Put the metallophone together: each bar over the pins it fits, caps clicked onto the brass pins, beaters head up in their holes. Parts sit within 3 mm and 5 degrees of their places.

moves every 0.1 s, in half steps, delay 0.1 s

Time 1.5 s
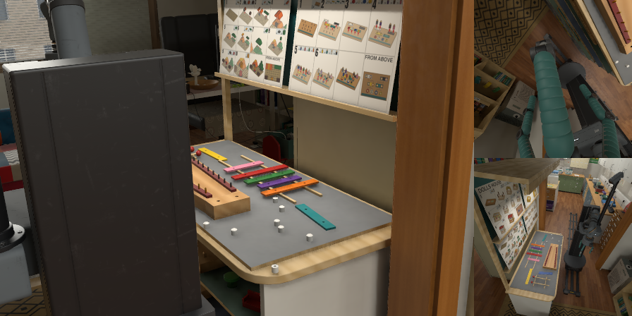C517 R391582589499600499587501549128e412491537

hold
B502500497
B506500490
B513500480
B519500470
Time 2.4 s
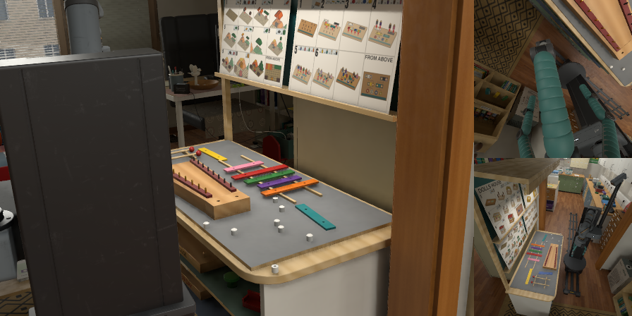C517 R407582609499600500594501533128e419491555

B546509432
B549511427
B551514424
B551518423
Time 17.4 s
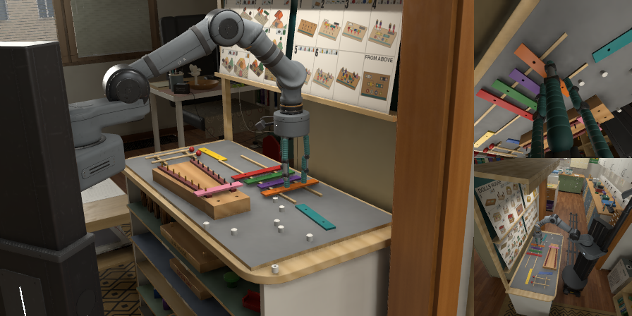C517 R536632612499600500549500413053e492523597

hold
R500500503
R498502504
R498506504
R500510500
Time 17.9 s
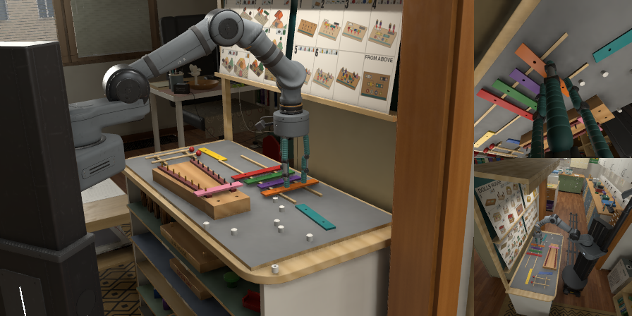C517 R536633612499600500549500413053e492523597

R500510500
R500510500
R500510500
R500510500
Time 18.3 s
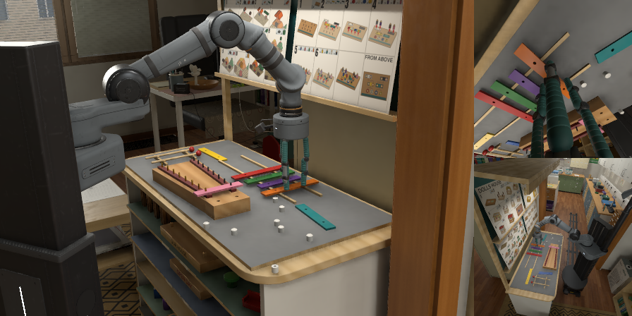C517 R536635612499600500549500413053e493524597

R500512500
R500510500
hold
R500502500
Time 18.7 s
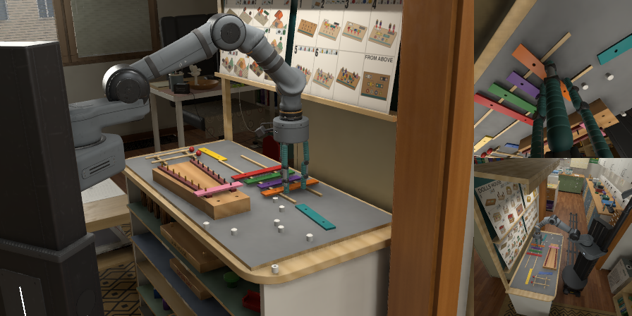C517 R536637612499600500549500413053e493526598

hold
R500500500
R500500500500500500481
hold
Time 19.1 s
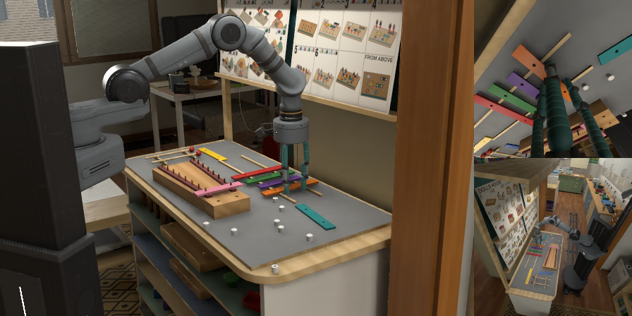C517 R536637612500600500549500413053e493526598

R500500500
hold
hold
hold
